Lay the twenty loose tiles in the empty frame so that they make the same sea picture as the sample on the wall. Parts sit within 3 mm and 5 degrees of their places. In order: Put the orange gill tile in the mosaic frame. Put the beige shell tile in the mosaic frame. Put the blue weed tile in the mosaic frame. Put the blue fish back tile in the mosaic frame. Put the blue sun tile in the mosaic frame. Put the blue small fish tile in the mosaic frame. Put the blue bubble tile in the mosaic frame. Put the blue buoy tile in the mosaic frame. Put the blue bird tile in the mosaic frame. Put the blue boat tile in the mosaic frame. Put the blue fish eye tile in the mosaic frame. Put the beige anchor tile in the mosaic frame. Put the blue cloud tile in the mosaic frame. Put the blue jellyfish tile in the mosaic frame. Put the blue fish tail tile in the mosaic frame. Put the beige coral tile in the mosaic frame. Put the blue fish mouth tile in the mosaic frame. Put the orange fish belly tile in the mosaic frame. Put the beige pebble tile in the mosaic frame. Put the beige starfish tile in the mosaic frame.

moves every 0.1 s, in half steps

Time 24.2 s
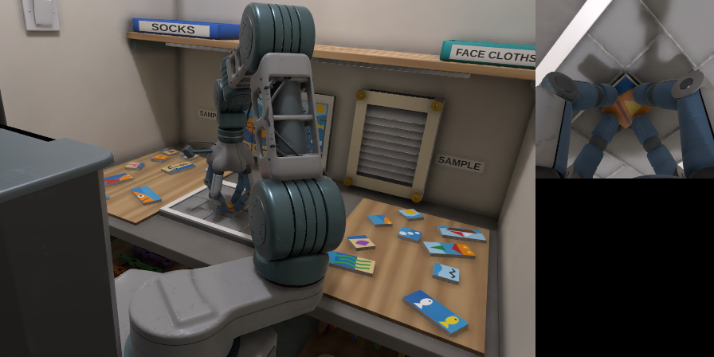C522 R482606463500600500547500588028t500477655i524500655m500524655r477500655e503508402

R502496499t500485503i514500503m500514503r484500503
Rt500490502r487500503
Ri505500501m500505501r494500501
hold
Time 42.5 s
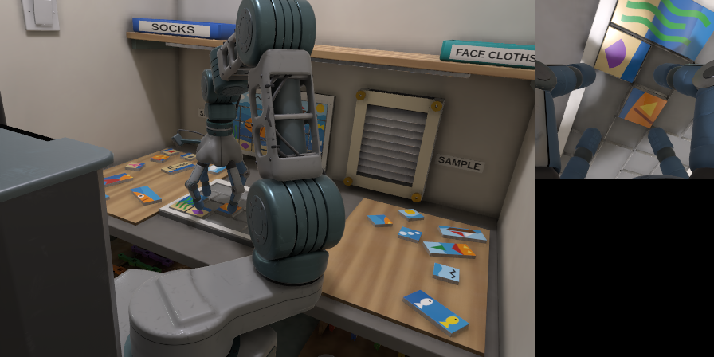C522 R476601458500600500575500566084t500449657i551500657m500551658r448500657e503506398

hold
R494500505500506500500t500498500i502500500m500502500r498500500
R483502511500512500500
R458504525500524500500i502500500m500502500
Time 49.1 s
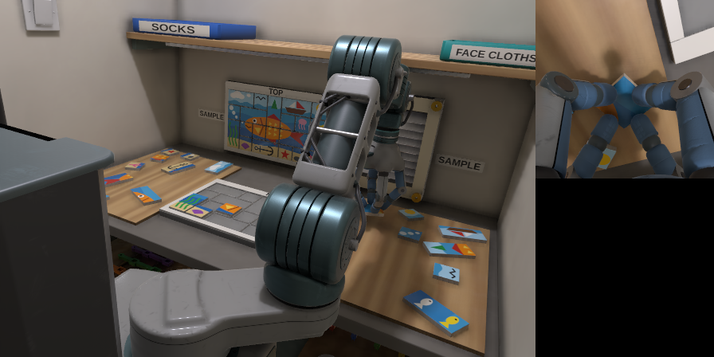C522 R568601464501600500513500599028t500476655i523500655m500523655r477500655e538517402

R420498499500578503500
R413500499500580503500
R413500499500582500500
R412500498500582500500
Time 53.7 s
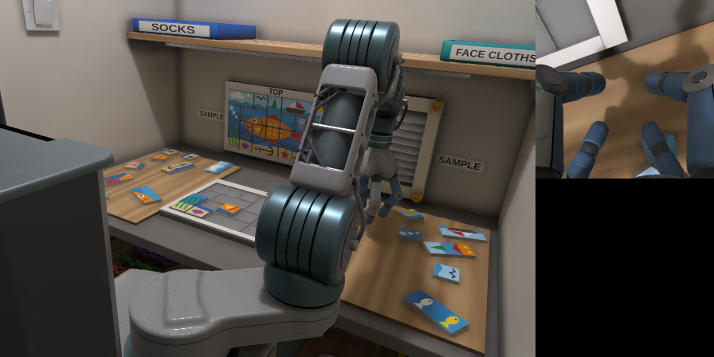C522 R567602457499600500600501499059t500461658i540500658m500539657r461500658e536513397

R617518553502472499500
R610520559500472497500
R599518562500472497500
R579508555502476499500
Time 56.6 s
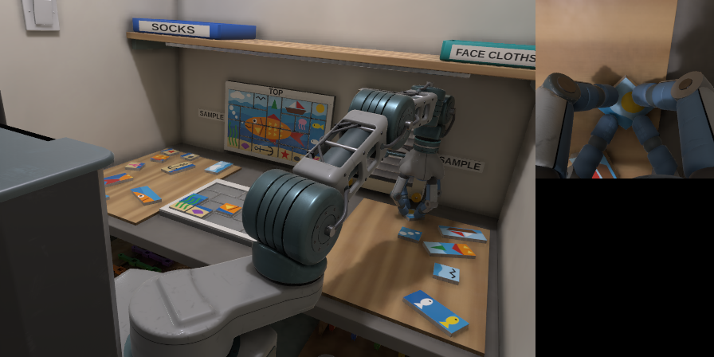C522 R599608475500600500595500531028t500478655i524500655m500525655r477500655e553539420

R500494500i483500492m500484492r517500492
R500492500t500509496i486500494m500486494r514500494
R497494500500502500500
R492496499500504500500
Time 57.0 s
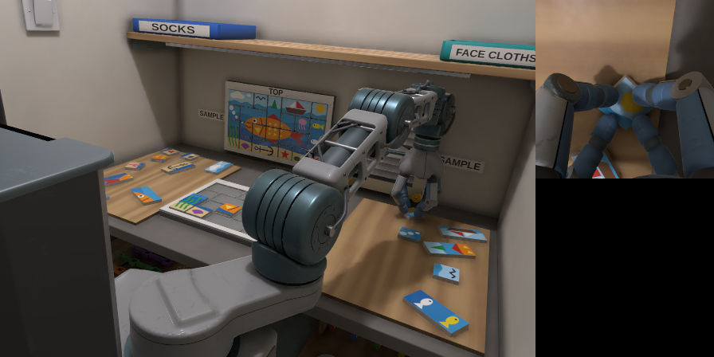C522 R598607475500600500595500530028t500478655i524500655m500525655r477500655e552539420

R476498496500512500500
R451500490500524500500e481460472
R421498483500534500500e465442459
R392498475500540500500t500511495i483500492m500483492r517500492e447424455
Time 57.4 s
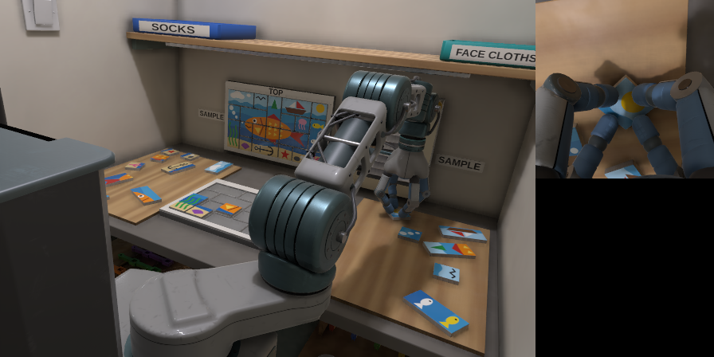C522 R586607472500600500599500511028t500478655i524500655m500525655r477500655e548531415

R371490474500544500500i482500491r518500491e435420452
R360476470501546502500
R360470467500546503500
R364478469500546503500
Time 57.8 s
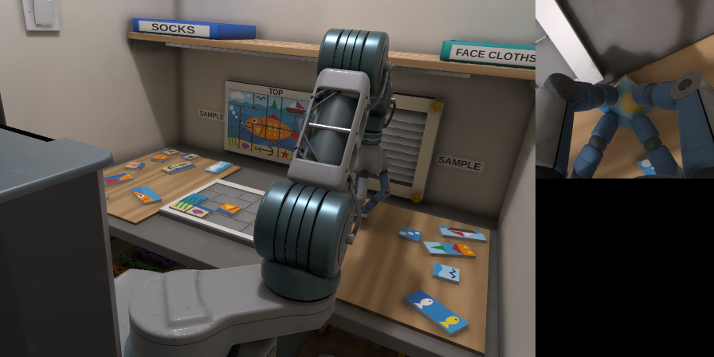C522 R558603466501600501598499479028t500478655i523500655m500525655r477500655e534515404

R380490477498544501500
R406500480498538501500
R435504485500528503500
R464504493500518503500
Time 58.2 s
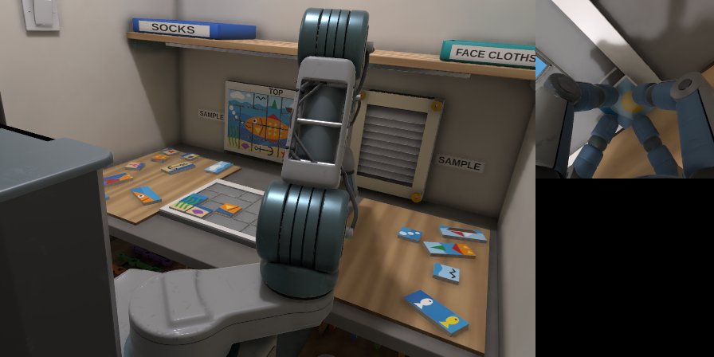C522 R540602462501600501590500455028t500478655i523500655m500525655r477500655e525508398

R485502497
R497500500498502501500
R500500500
hold
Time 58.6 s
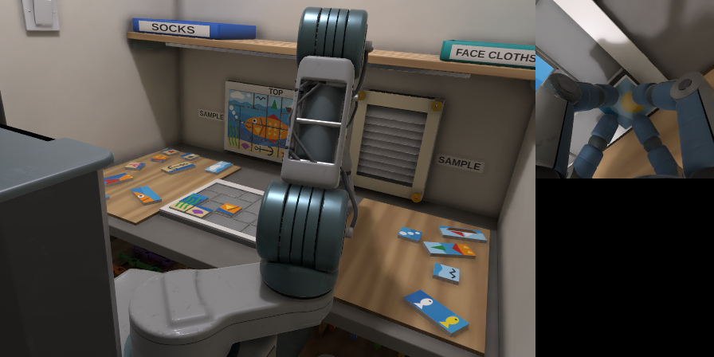C522 R539603462500600500589500453028t500478655i523500655m500525655r477500655e524508398

hold
R497504500
R497510500
R497512500
R498512501
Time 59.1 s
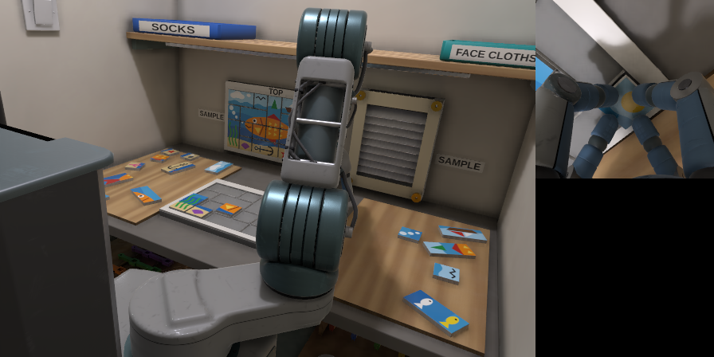C522 R538604462500600500589500454028t500478655i523500655m500525655r477500655e524508398

R500510500t500505497i489500495m500489495r511500495
Rt500494501i503500500m500502500r497500500
Rt500486502i512500502m500511502r487500502
R499496498t500484502i514500502m500513502r485500502
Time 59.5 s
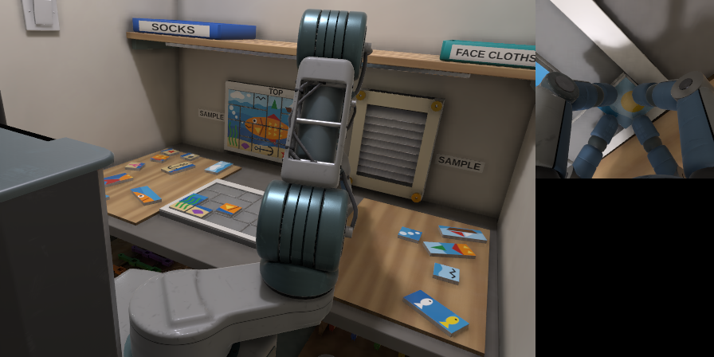C522 R538606462500600500589500454034t500473656i526500655m500526655r475500655e524509399

Rt500489501r488500502
R500498500i506500501
Rm500502501
hold
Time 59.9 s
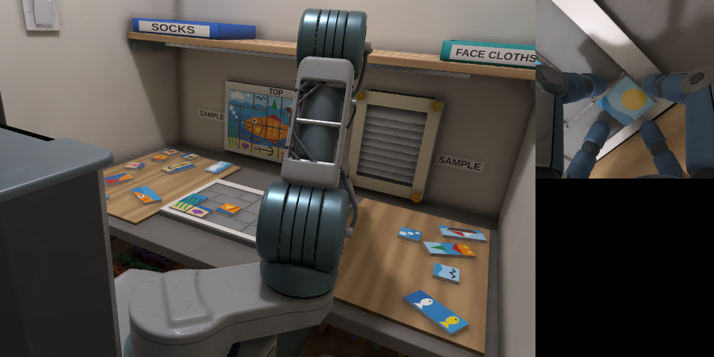C522 R538605462500600500589500454056t500463657i537500657m500537657r463500657e524509399

hold
R500496500t500487500i513500500m500513500r487500500
R500492500t500486500i515500500m500514500r486500500
R502486496i513500500r487500500
R506482488
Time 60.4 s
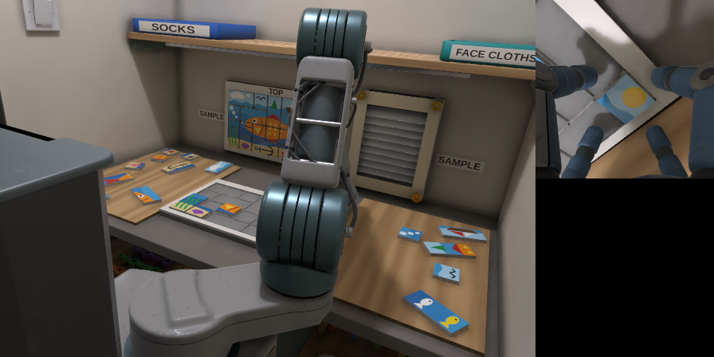C522 R538604462500600500589500454081t500450657i549500658m500549658r451500657e524508398

R517482466500496500500
R528488442500494500500
R543494416500492500500
R553498395500492500500
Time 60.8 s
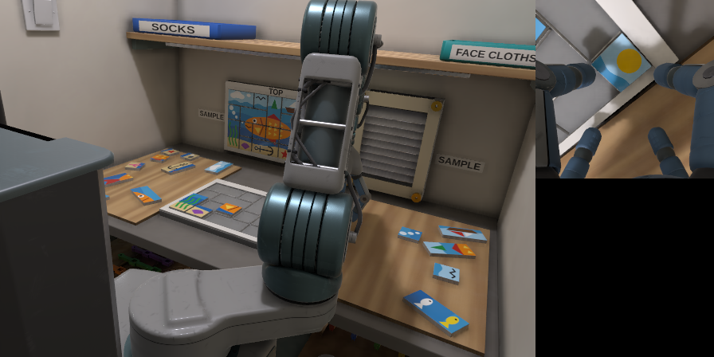C522 R544601451500600500590500457084t500449657i551500657m500551658r449500657e525505388

R559500380500490500500
R561500374498490501500
R563500372498490501500
R563500372498490501500e507494411
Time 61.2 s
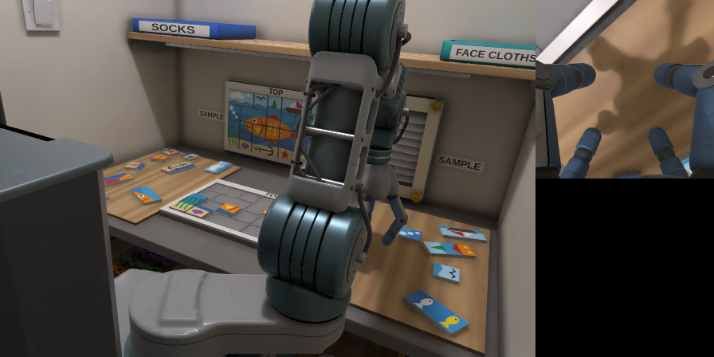C522 R557601425500600501593501464084t500449657i551500657m500551658r449500657e527502369

R563500372499490498500
R563500372499490498500
R562504378498492501500
R558508386498492501500
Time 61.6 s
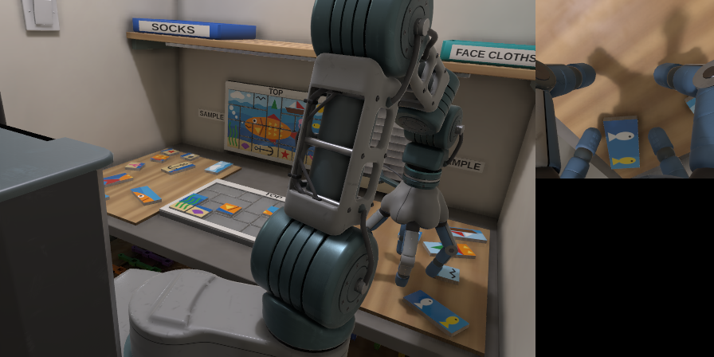C522 R570601399500600501596500470084t500449657i551500657m500551658r449500657e527501353

R547512405497492500500
R535512427499492498500
R521510458
R511506479
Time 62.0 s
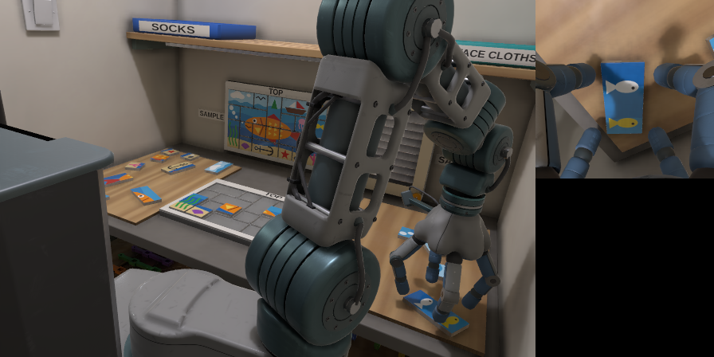C522 R578604383500600501597500475084t500449657i551500657m500551658r449500657e528501346

hold
R502500499
hold
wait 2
R498508501500498500500
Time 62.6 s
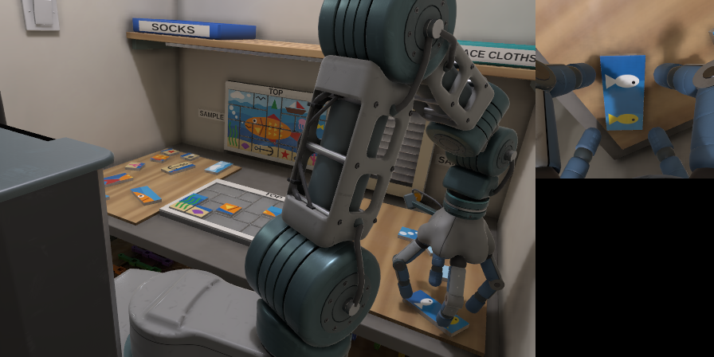C522 R579604382500600500597500475084t500449657i551500657m500551658r449500657e528501346

R496516501500496500500
R497520500
R500518500t500505500i495500500m500495500r505500500
R500514500
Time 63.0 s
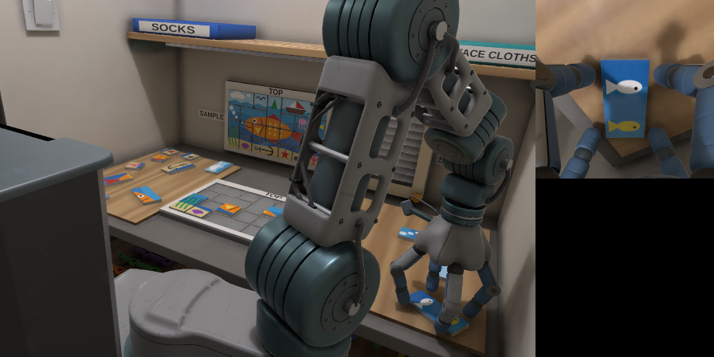C522 R578608382500600500597500477083t500449657i551500657m500551658r449500657e530502347

R500510500i495500500m500495500
Rt500504500i495500500m500494500r505500500
R500502500t500504500i495500500m500494500r505500500
Rt500504500i495500500m500494500
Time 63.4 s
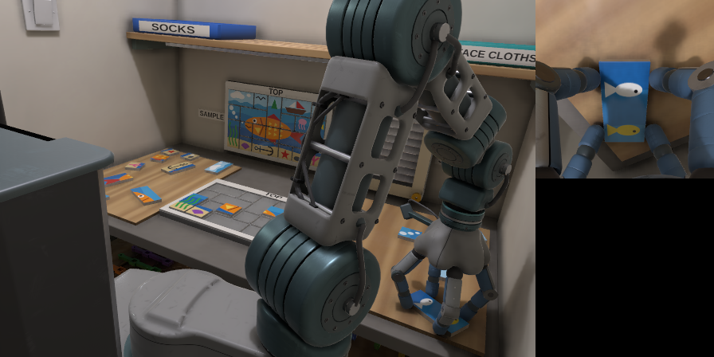C522 R578609382500600500597500477071t500455657i545500658m500545658r455500657e530502348

Rt500499500i499500500m500499500r501500500
Rt500505499i490500498m500490497r509500498
R500500500t500512497i481500494m500480494r519500495
R500498500t500517495i474500491m500474491r526500492
R500496500i478500492m500477492r524500492
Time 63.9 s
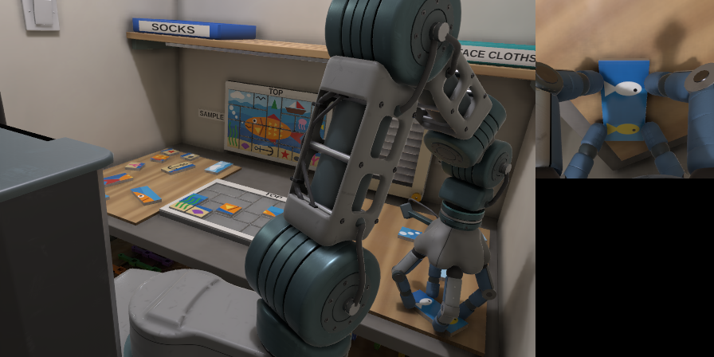C522 R578608382500600500597500477056t500461656i536500656m500536656r461500656e530502348

Rt500511497i484500495m500482494r518500494
R500498500i482500494m500481494r519500494
R500496500t500512497i481500494m500480493r521500493
R500492500t500513496i480500493m500479492r522500492
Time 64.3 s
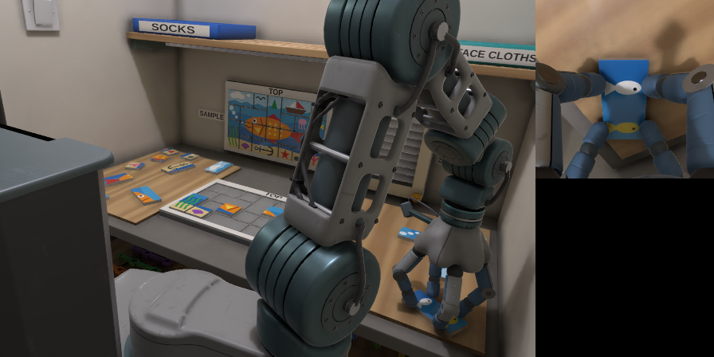C522 R578608382500600500597500477056t500461656i536500656m500536656r462500656e530502348

R500488500
R500480503500496500500
R497468505500492500500
R486466518500478500500
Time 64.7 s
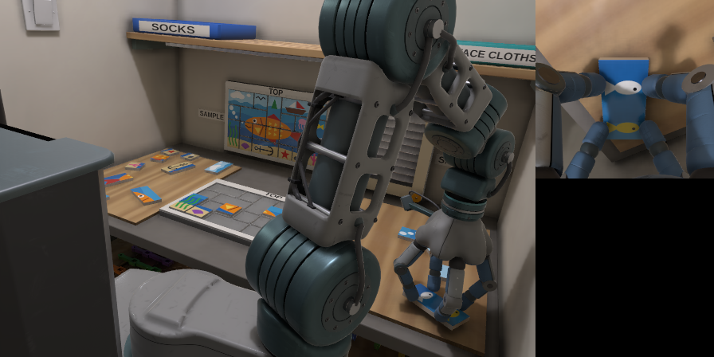C522 R578604383500600500598500480056t500461656i536500656m500536656r462500656e528501346

R473476534500458500500
R459486558500438500500
R444494577498424501500
R432498591498418501500
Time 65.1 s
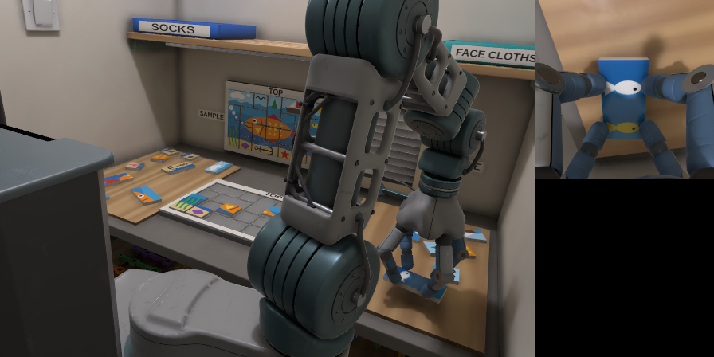C522 R570600393500600500598500520056t500461656i536500656m500536656r462500656e525501349

R427500598500416500500
R424500600501414502500
R424500600501414502500
R424500600500416500500
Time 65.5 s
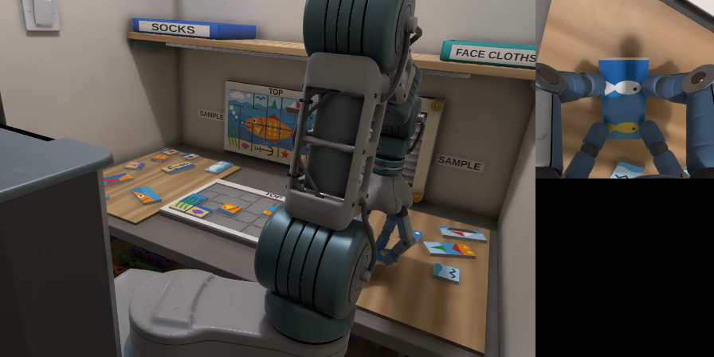C522 R554600414500600500568500574056t500461656i536500656m500536656r462500656e524501358

R425500602500416500500e500510561
R425502599501414502500
R429504594501414502500
R437506585501420502500
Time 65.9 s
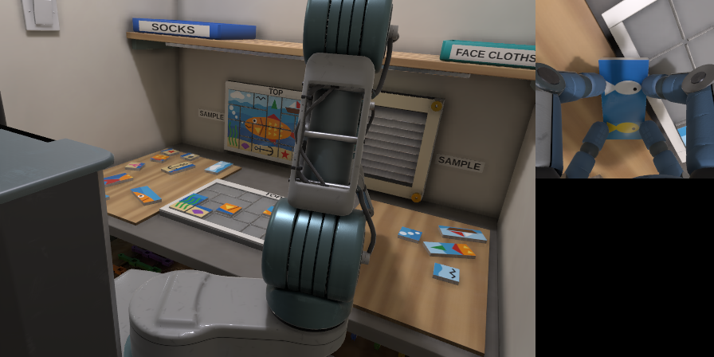C522 R538601435500600499512501599056t500461656i536500656m500536656r462500656e524503372

R449510568500430500500
R466508544502448499500
R483506524503468500500
R493502511501486502500
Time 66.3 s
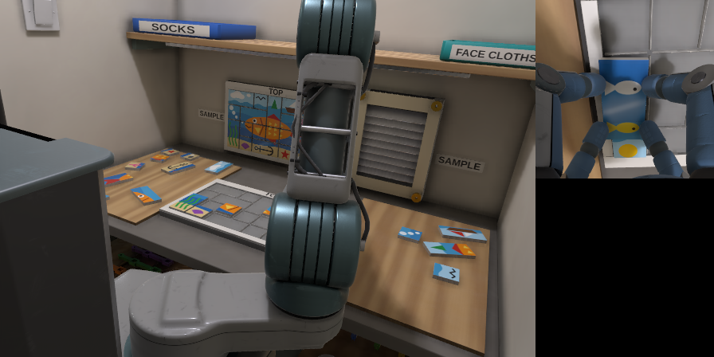C522 R530603445500600500472500596056t500461656i536500656m500536656r462500656e522505382

R498500501500496500500
hold
hold
hold
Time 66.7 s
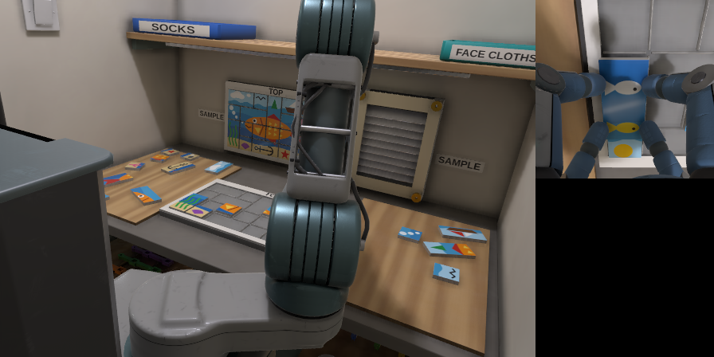C522 R530603445500600500471500596056t500461656i536500656m500536656r462500656e522505382

R500506503
R500512503
R498514501
R500512500t500513496m500479492
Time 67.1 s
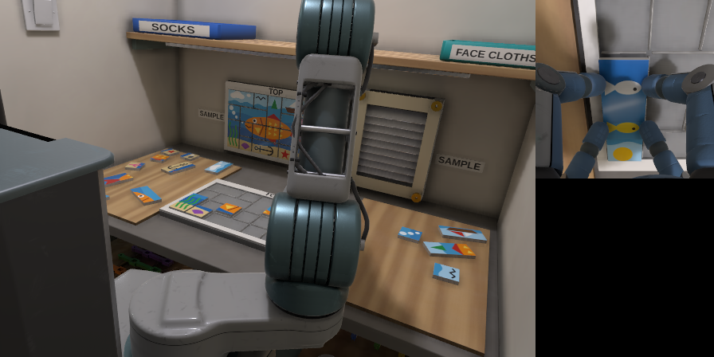C522 R530605446500600500471500596056t500461656i536500656m500536656r462500656e522505383

R500508500t500508498i487500496m500486496r515500496
R500506500t500499500i500500499m500500499r502500499
R500500500t500493501i509500501m500509501r493500501
R500496500t500491501i511500501m500511501r491500501
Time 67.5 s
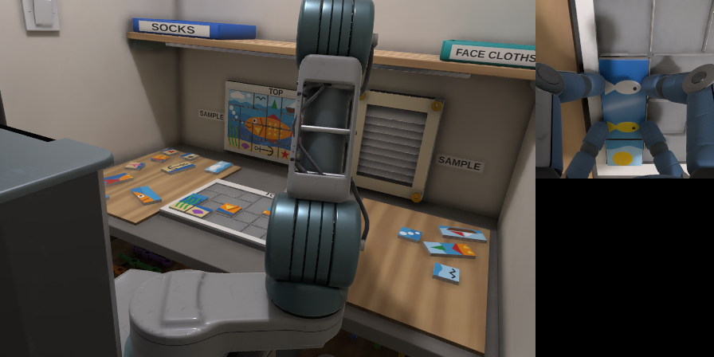C522 R530606446500600500471500596058t500460656i537500656m500537656r461500656e522505384

R500494500m500511501
R500498500500498500500t500497501i505500501m500505501
Rr499500500
hold
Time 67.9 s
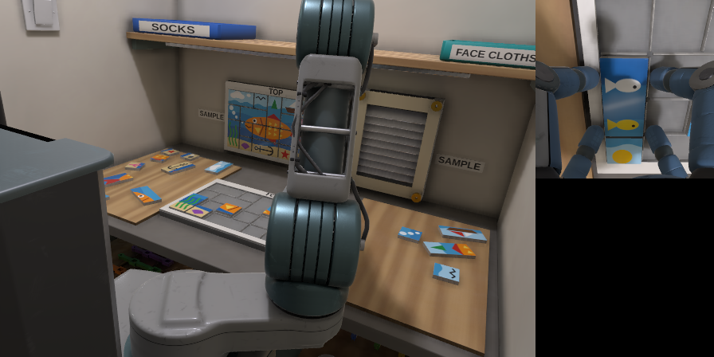C522 R530605446500600500470500595075t500453658i547500657m500547658r453500657e522505383

hold
R500496500t500505500i495500500m500495500r505500500
R500492500
R504484499500498500500t500505500i495500500m500494500
R513480500500494500500t500501500i499500500m500499500r501500500
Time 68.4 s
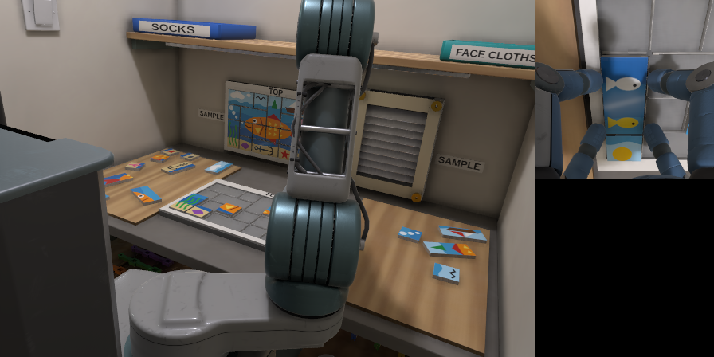C522 R530604446500600500469500595066t500458658i542500657m500542658r458500657e522505383

R537482502500484500500t500505498i493500498m500492498r507500498
R564490504500474500500t500502500i498500500m500498500r503500500
R595496505500464500500t500506499i492500499m500491498r507500499
R618500504500458500500t500509497i486500496m500485495r513500496
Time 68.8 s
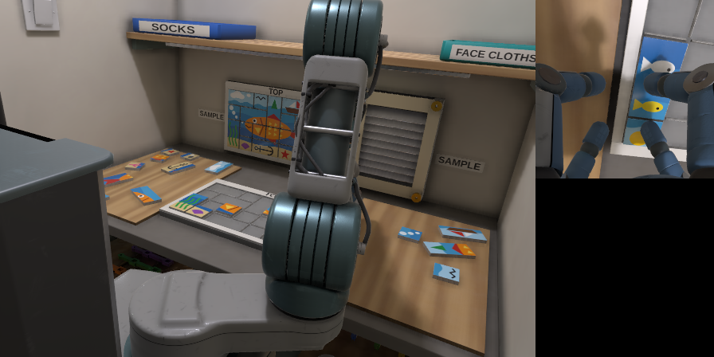C522 R543601446500600500453500588058t500461657i538500657m500538657r462500657e526506383

R633500505500456500500t500499501i501500501m500502501r499500501
R641502504500456500500t500496501
R639504506502456499500m500510503e564540524
R629508506502456499500
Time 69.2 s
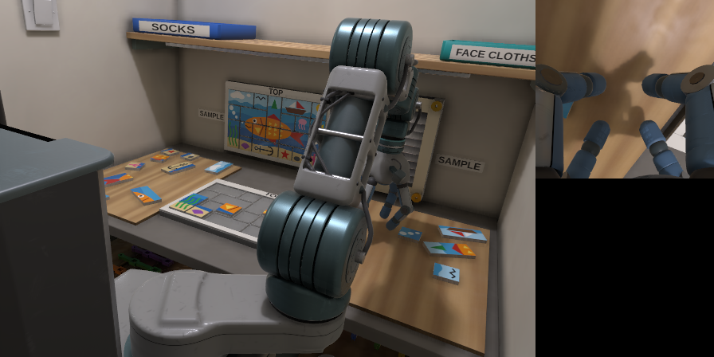C522 R571601448499600499428500569058t500461657i538500657m500538657r462500657e538512389

R606512503500460497500
R578514505500466497500i501500500r499500500
R546510504500478497500
R524506502502488499500
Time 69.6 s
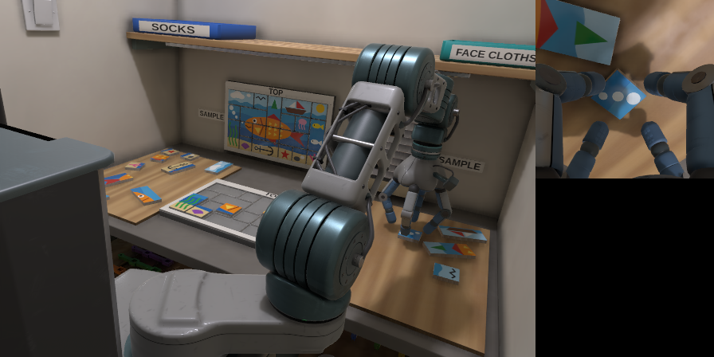C522 R589604448499600499413500550060t500460657i539500658m500539658r461500657e547519393

hold
hold
hold
hold
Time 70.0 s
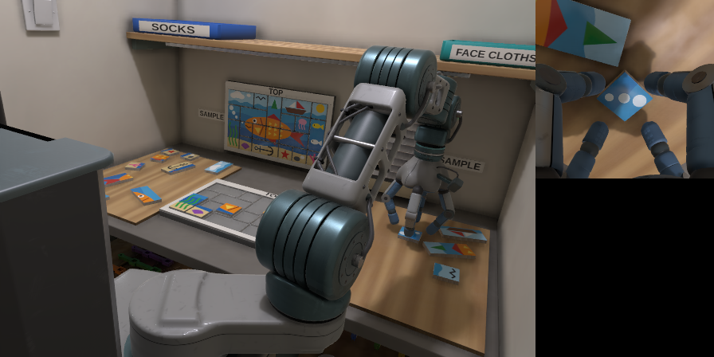C522 R589604448500600500412500548060t500460657i539500658m500540658r461500657e548520393

R501508502
R498516501
R498520501
R499518498t500504500i495500500m500495500r505500500
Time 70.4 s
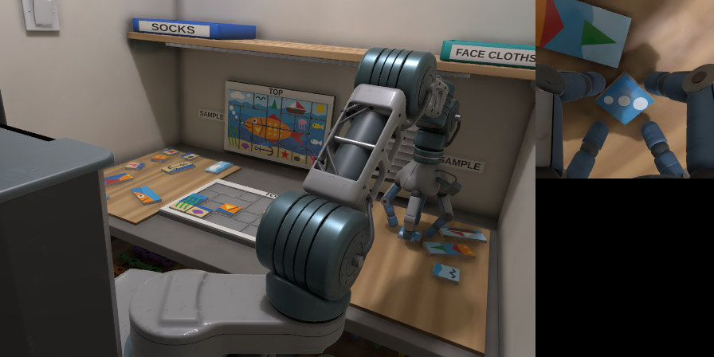C522 R589607449500600500412500548060t500460657i539500658m500540658r461500657e548520394

R500514500
R500510500t500504500i495500500m500495500r505500500
Rt500504500i495500500m500495500r505500500
Rt500504500i495500500m500495500r505500500
